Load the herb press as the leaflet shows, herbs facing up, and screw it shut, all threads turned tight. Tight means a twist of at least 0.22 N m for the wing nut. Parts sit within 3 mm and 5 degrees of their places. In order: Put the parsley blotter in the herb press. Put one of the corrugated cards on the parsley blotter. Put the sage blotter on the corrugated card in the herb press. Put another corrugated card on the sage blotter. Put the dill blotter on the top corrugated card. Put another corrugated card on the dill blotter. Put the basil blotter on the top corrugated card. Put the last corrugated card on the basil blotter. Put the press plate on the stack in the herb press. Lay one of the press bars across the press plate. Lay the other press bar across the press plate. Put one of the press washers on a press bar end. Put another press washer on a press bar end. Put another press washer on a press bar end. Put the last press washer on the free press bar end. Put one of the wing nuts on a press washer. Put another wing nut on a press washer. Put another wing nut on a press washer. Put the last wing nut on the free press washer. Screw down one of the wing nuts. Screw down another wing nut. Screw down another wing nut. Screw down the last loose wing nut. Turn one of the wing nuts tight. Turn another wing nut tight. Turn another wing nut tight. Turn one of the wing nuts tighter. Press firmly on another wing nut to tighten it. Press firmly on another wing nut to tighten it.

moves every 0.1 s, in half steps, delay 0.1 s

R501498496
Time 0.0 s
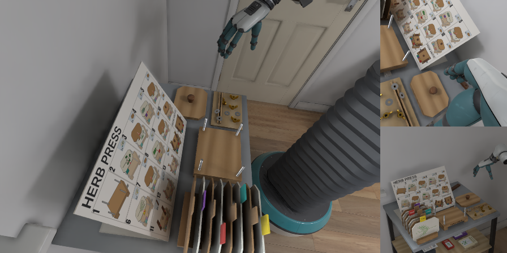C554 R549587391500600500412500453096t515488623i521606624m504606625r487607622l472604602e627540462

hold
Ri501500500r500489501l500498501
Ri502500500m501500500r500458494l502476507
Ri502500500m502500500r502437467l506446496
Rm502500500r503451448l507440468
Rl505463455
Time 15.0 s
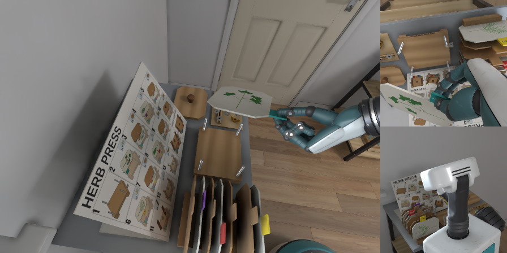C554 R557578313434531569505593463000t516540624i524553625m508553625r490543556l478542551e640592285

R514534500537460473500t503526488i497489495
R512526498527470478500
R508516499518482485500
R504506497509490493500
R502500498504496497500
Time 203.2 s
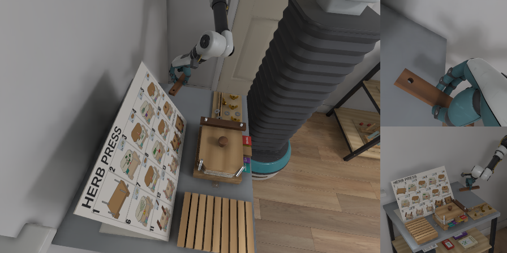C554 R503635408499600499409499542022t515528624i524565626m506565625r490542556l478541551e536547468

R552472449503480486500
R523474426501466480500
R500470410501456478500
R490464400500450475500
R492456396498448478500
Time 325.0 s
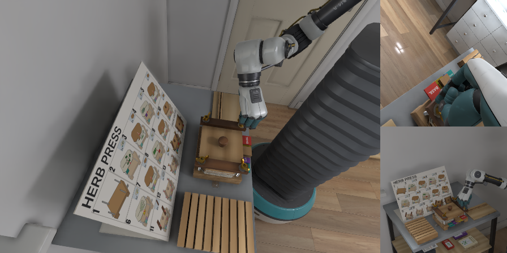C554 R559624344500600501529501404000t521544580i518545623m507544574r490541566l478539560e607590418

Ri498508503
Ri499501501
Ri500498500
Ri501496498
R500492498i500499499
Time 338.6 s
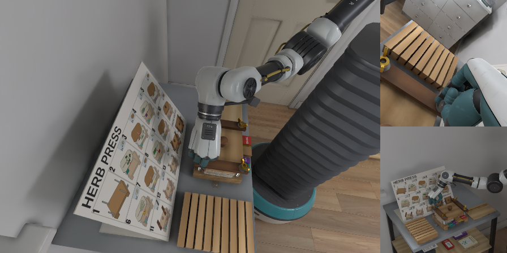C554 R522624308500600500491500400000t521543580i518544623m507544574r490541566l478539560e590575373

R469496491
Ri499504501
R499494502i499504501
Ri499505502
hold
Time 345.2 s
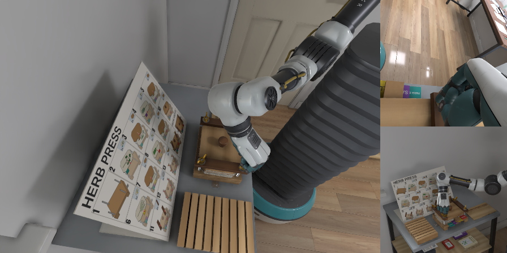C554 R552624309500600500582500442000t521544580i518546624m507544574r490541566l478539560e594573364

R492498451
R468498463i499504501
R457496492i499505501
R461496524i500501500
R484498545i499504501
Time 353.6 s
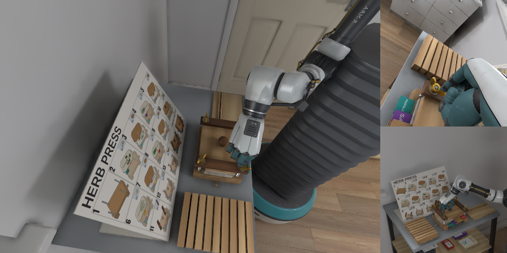C554 R548623312499600498473498404000t521544580i514568628m507544574r490541566l478539560e617592382

hold
hold
R515512519i506467491
hold
hold
Ri497464489
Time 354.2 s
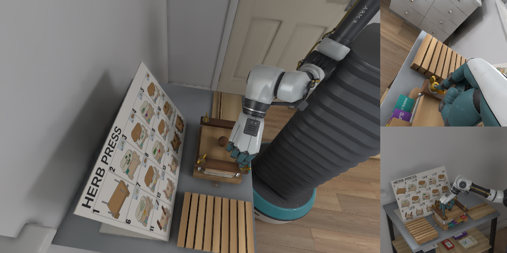C554 R548623312498600498472498404000t521544580i523571629m507544574r490541566l478539560e617593382

Ri495464489
hold
R511512512
R502512501
R498510492i507465490
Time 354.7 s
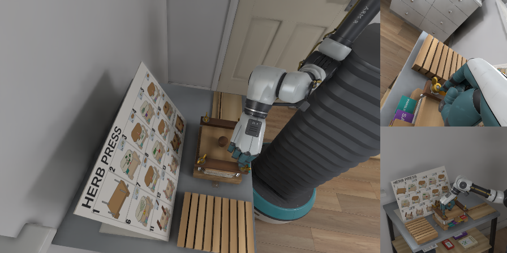C554 R549623312499600498473498404000t521544580i514568628m507544574r490541566l478539560e617593382

R497510488
R494508485
R491508480i506476491
R491506482i505480491
R496502491i505484493
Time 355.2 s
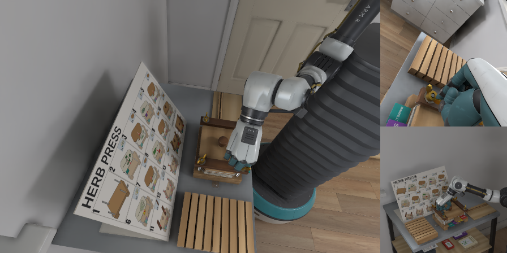C554 R546624306500600500473500404000t521544580i517546624m507544574r490541566l478539560e614590376

Ri505487493
Ri503491496
Ri502493496
R505498503i502494497
R506498507i501495497
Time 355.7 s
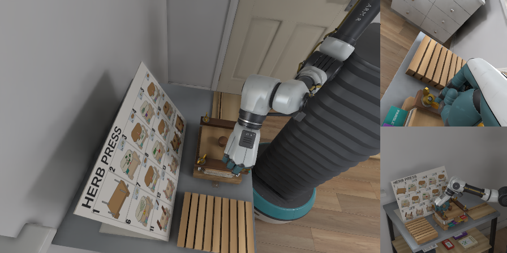C554 R545625305500600501474501404000t521543581i519540621m507544574r490541566l478539560e613589374

R505498511i502494497
R505498513i501495498
R506498515i500496498
R508500515
R508502517i500494497
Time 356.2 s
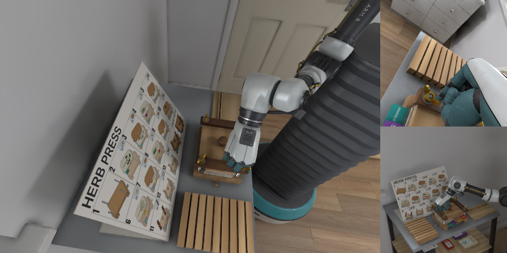C554 R546624307500600500474500404000t521544580i518545624m507544574r490541566l478539560e613589375

R510502516
R512502516i501491496
R514504515i501490496
R516504515i502487495
R501496498500500500500
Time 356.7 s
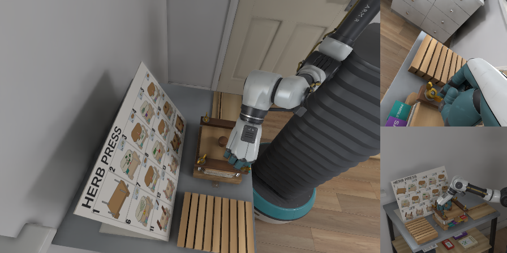C554 R547624308500600500474500404000t521544580i516553626m507544574r490541566l478539560e614590377

Ri502485494
hold
Ri502488495
Ri503486494
hold
R506500507
R507502513i503486494
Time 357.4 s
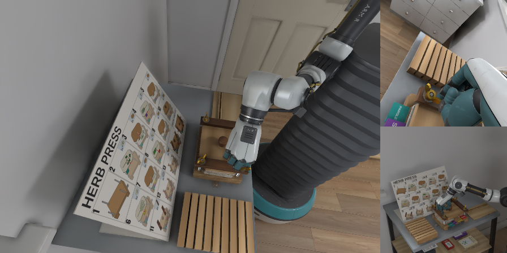C554 R546624307500600499473499404000t521544580i517549625m507544574r490541566l478539560e614590377

R508504517i503485494
R508504517504500499500i503485494
R508504515i503484493
hold
Ri503484493
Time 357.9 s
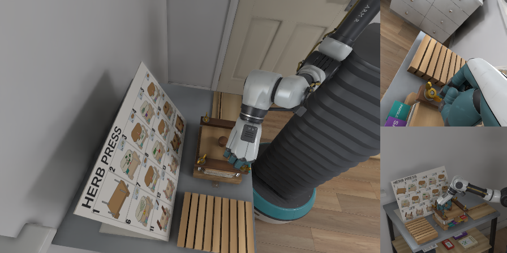C554 R546624308499600499473499404000t521544580i517551625m507544574r490541566l478539560e614591378

hold
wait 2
R512506516i503484493
R513506519
R513506519i504483493
R513506519
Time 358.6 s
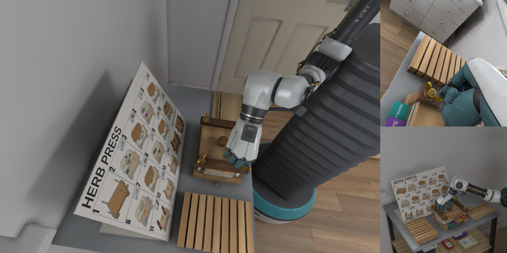C554 R546624308499600499473499404000t521544580i517551625m507544574r490541566l478539560e615591378

Ri505480492
Ri505479492
hold
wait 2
R512506514i505477491
R514506515
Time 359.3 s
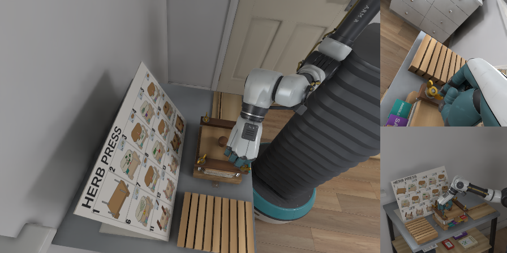C554 R547624309499600499473499404000t521544580i516556627m507544574r490541566l478539560e615591379

R515508517
hold
R514508515503498497500
hold
Ri506474490
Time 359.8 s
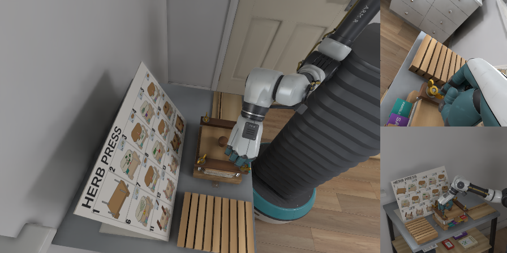C554 R547623310499600499473498404000t521544580i515558627m507544574r490541566l478539560e616592379

hold
hold
R514508515
hold
R515508517i506473490
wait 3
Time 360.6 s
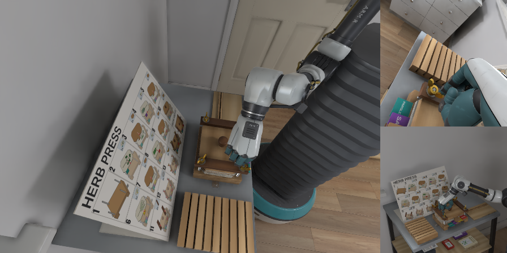C554 R547623310499600499473498404000t521544580i515560627m507544574r490541566l478539560e616592380

hold
Ri507471490
hold
Ri506471490
hold
Ri507472490
Ri507471489
R507506504
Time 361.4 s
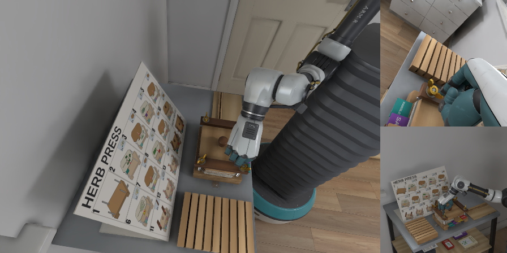C554 R547623310499600499473498404000t521544580i515559627m507544574r490541566l478539560e616592380

R494500485502498500500
R488492478
R493482489500498500500i508474488
R494468510500492500500
R490458533500480500500i507480489
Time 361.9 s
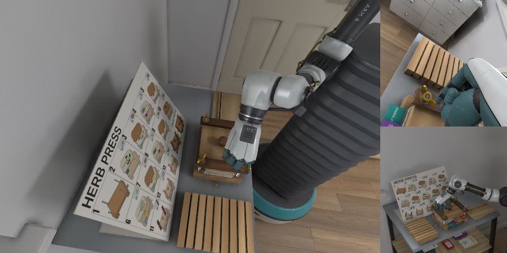C554 R545622307499600498474498403000t521543581i518542622m507544574r490541566l478539560e613589376

R481460554502468500500i503491495
R468470570502456500500i499502501
R463486581502448500500i499506503
R461500590500444500500i499506503
R463510594500442500500i499503501
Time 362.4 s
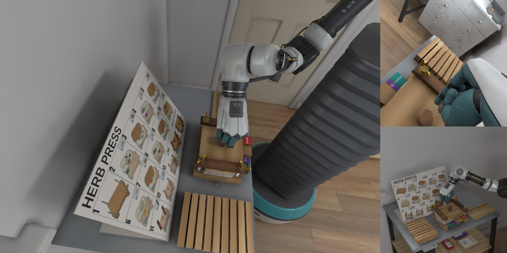C554 R538615323499600500509500400000t521543581i518543623m507544574r490541566l478539560e599586389

R463516592502442500500i499503501
R467524582502448500500i499504501
R472530571501456498500i499503501
R481530550500470498500
R490522527500482500500
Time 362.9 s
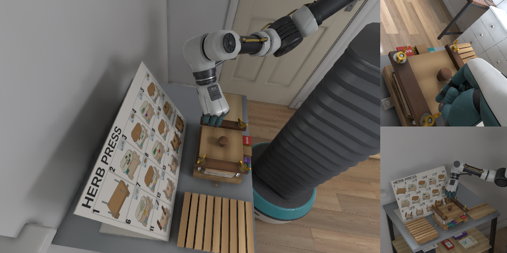C554 R529622344500600500551500414000t521544580i517547624m507544574r490541566l478539560e585577399

R500514510
hold
hold
R502496500
hold
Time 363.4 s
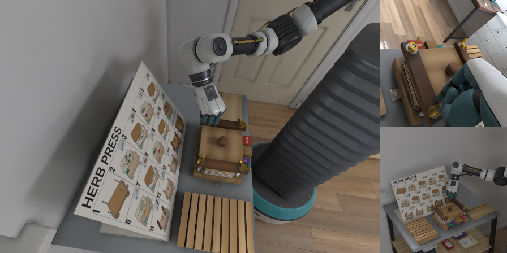C554 R528625346500600500555500417000t521544580i517548624m507544574r490541566l478539560e583575398

hold
R502496500500502500500
R500494498500514500500
R495494497500526502500
R493494496500534502500
R493496496500536500500
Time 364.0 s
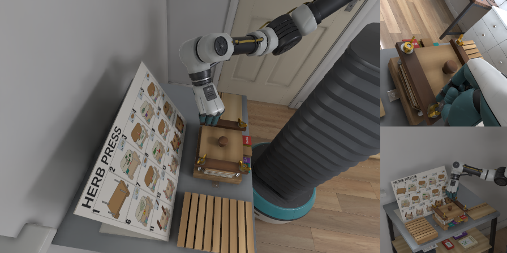C554 R527625346500600500547500412000t521544580i517548624m507544574r490541566l478539560e584576400

R491496498500538500500
R491496498500538500500i500499500
R490496500500538502500
R486496501500538502500
R482496502500540502500i500501500
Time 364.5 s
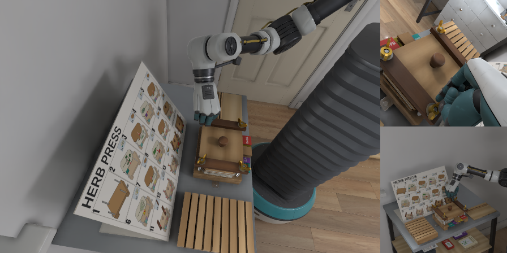C554 R525625345501600501517500401000t521544580i517547624m507544574r490541566l478539560e587579406

R500498500500498500500
hold
Ri499502501
Ri499502501
hold
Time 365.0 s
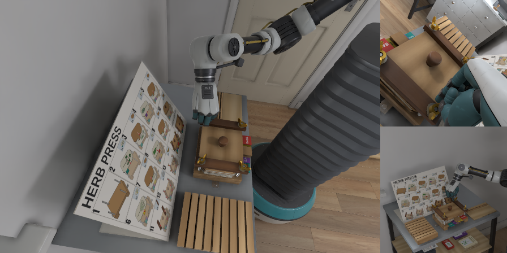C554 R525625345502600500511500401000t521544580i518546624m507544574r490541566l478539560e588580407

Ri499502501
hold
R498498499500500502500
R494498500499500504500i499502501
hold
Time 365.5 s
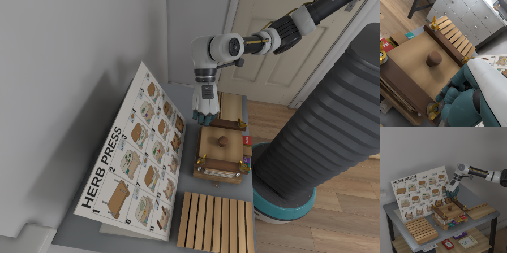C554 R525625345501600500510500401000t521544580i517547624m507544574r490541566l478539560e588580407

R492496502i499503501
Ri499502501
hold
Ri499502501
Ri500501500
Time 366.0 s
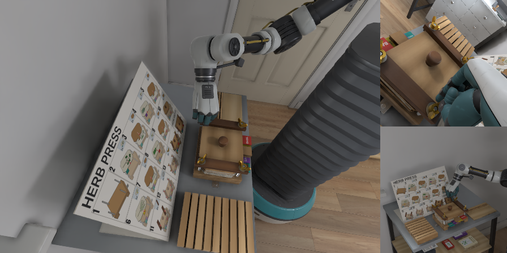C554 R525625345500600500510500401000t521544580i517548624m507544574r490541566l478539560e588580408

Ri499502501
hold
hold
R492496500
R488498501i500501500
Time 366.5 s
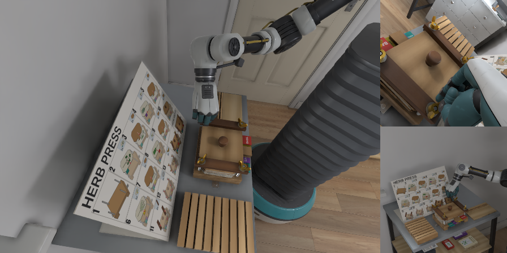C554 R525625345500600500510500401000t521544580i517548624m507544574r490541566l478539560e588580408

R488498501
R488496501
R488496501i499501501
hold
hold
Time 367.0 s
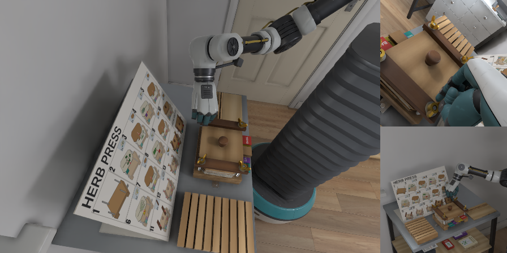C554 R524625345501600500510500401000t521544580i517548624m507544574r490541566l478539560e587579407

Ri499500500
hold
hold
Ri499501500
Ri499502500
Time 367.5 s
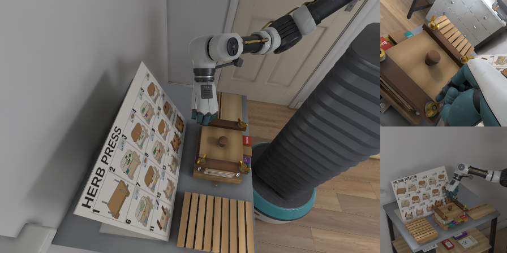C554 R524625345501600500510500401000t521544580i517548624m507544574r490541566l478539560e587579407

R488496503i499501500
R486496503i499504501
R486496503i498505501
hold
Ri500499500
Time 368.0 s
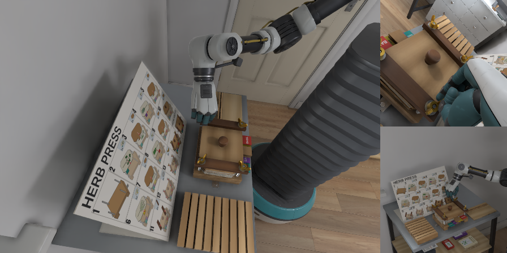C554 R524625346501600500510500401000t521544580i517550625m507544574r490541566l478539560e587579407

Ri500497499
Ri500496499
Ri500495498
Ri501495498
R488496503i500498499
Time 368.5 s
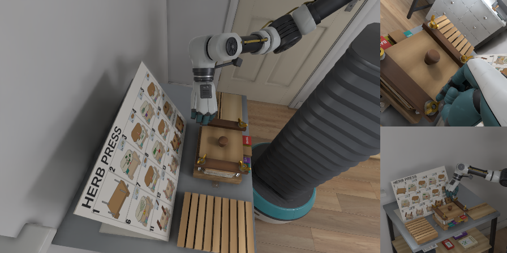C554 R524625346501600500510500401000t521544580i517548624m507544574r490541566l478539560e587579407

Ri500498499
Ri501493497
Ri500496499
Ri502491496
R489496505i501493497
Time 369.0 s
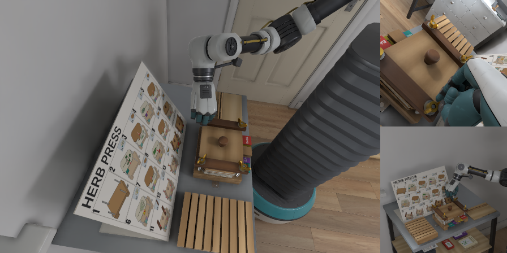C554 R523625345501600500510499401000t521544580i517547624m507544574r490541566l478539560e587579407

R485496508500510502500i501492496
R484496510502520501500i501492497
R481496515503526503500
R480496517503526503500i502490496
R480496519501526504500i502488494
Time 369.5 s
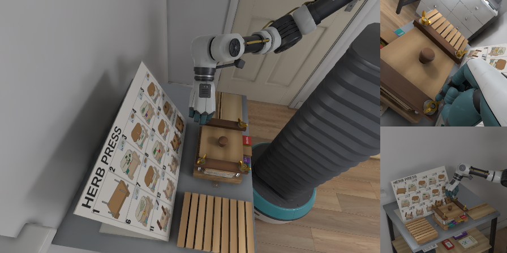C554 R523625346501600499497499400000t521544580i518548625m507544574r490541566l478539560e588580409

R482498521503528503500i501485493
R484498520503526503500
hold
Ri501486494
Ri501486494
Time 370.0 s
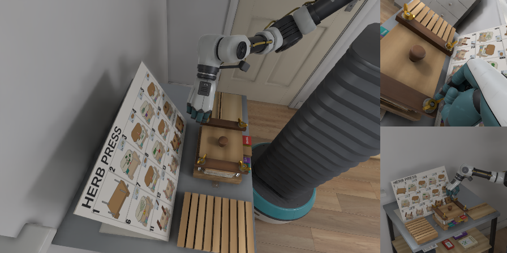C554 R522625347501600499479499402000t521544580i519549625m507544574r490541566l478539560e591582413

Ri500486494
hold
hold
R496498501502500501500i503485493
R506496490
